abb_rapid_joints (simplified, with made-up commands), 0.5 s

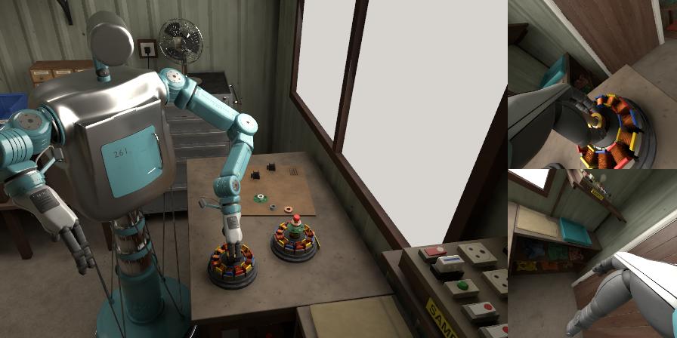R joints 59 65 -20 115 69 -99 31, 451 -374 437, 0 0 -100, 100 0 0, 96, tips 15 -12 123, 21 106 124, 4 106 125. L joints 57 34 -86 97 32 -49 44, 467 80 80, 0 1 -100, -83 56 1, 27, tips 16 -25 124, 24 -68 125, 6 -68 125. Torso joints 407. Base. Camera 1038 -567 960, -51 67 -54, 79 62 2
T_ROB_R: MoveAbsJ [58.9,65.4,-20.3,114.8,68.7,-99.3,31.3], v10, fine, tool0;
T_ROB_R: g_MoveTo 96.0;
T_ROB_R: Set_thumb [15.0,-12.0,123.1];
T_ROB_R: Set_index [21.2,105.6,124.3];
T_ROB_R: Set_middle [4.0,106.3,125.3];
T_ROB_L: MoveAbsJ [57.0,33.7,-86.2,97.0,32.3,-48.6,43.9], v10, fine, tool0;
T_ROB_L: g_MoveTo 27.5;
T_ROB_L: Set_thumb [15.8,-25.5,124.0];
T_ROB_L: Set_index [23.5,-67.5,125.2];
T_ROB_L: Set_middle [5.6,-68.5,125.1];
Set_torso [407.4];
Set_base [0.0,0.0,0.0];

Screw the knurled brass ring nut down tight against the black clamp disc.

T_ROB_R: MoveAbsJ [59.1,65.2,-20.4,114.7,68.6,-99.5,31.2], v10, fine, tool0;
T_ROB_L: MoveAbsJ [69.1,32.1,-97.8,81.6,91.3,-33.4,-31.6], v150, fine, tool0;
T_ROB_L: g_MoveTo 12.5;
T_ROB_L: Set_thumb [17.5,-48.3,117.1];
T_ROB_L: Set_index [22.8,-56.9,122.7];
T_ROB_L: Set_middle [5.5,-57.7,121.5];
Set_base [-0.1,0.1,0.0];
